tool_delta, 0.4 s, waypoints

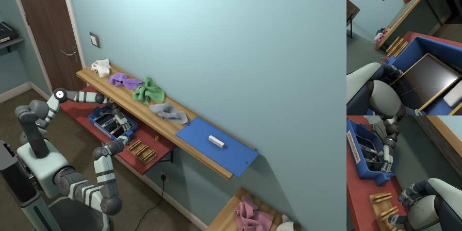R -258 1155 970, 5 97 24, 22 -24 94, 26, tips 13 20 104, 18 59 105, 4 59 105, -11 60 102. L -309 1293 1223, 5 99 -16, -72 15 68, 64, tips 13 1 104, 18 -77 105, 3 -75 105, -11 -73 102. Base. Camera 2116, 1 69 73, 100 -1 0

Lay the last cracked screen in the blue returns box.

R500500500500500500499t500500500i500500500m500500500 L500500500500500500499t500501500i500500500m500499500r500501500 B500500500
